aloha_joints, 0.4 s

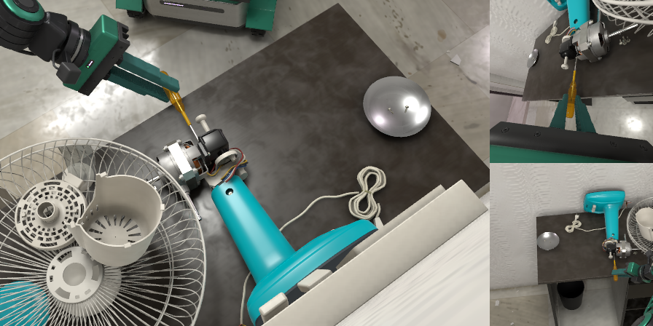R joints 18 60 29 71 -37 52 0, 976 153 35, -6 73 -68, 45 -58 -67, 17. Camera 1404 372 901, -34 -6 -94, -17 98 0
[0.312, 1.040, 0.514, 1.243, -0.643, 0.902, -0.007, 0.13]

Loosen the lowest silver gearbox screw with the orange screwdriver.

[-0.040, 0.714, 0.166, 1.549, -0.262, 0.554, -0.310, 0.06]
